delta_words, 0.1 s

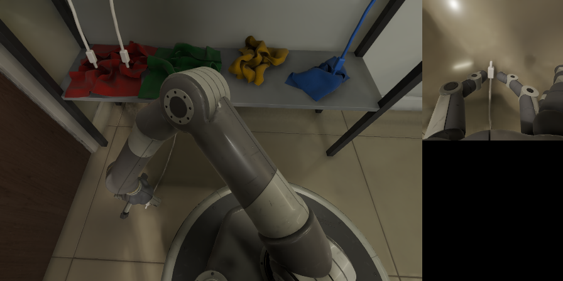R -269 868 216, 1 100 0, -94 1 34, 19, tips 0 -23 176, 30 124 157, 0 19 178, -30 124 157. Base. Head 22 60. Camera 891, 0 86 50, 100 0 0

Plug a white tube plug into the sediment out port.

R down 7 tipleft 1 close 7t500505500i500500500m500497500r500500500 B500500500
